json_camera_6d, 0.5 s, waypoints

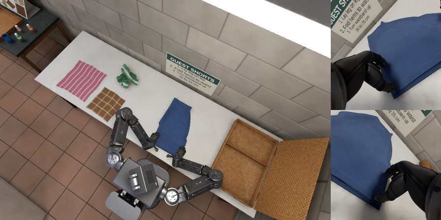R 116 353 1518, -3 34 94, 49 -81 31, 57, tips 12 5 104, 18 74 106, 3 74 105, -10 75 103, -23 76 91. L -76 251 1549, -2 35 94, -51 80 -31, 57, tips 12 -5 104, 18 -74 105, 3 -74 105, -11 -75 102, -23 -74 92. Base. Camera 1583, 3 -34 -94
{"right": {"position": [0.116, 0.353, 1.518], "rotation": [-0.869, -0.472, 0.147, 0.494, -0.811, 0.313], "gripper": 0.057, "thumb": [0.012, 0.005, 0.104], "index": [0.018, 0.074, 0.106], "middle": [0.003, 0.074, 0.105], "ring": [-0.010, 0.075, 0.103], "little": [-0.023, 0.076, 0.091]}, "left": {"position": [-0.076, 0.251, 1.549], "rotation": [0.862, 0.482, -0.158, -0.507, 0.804, -0.309], "gripper": 0.057, "thumb": [0.012, -0.005, 0.104], "index": [0.018, -0.074, 0.105], "middle": [0.003, -0.074, 0.105], "ring": [-0.011, -0.075, 0.102], "little": [-0.023, -0.074, 0.092]}, "base": [0.000, 0.000, 0.000]}

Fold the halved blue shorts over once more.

{"right": {"position": [0.115, 0.361, 1.542], "rotation": [-0.869, -0.472, 0.147, 0.494, -0.812, 0.312], "gripper": 0.057, "thumb": [0.013, 0.004, 0.104], "index": [0.018, 0.074, 0.106], "middle": [0.003, 0.074, 0.105], "ring": [-0.010, 0.074, 0.103], "little": [-0.023, 0.076, 0.092]}, "left": {"position": [-0.077, 0.259, 1.573], "rotation": [0.862, 0.482, -0.158, -0.507, 0.805, -0.309], "gripper": 0.057, "thumb": [0.012, -0.005, 0.104], "index": [0.018, -0.074, 0.105], "middle": [0.003, -0.074, 0.105], "ring": [-0.011, -0.075, 0.102], "little": [-0.024, -0.076, 0.091]}, "base": [0.000, 0.000, 0.000]}
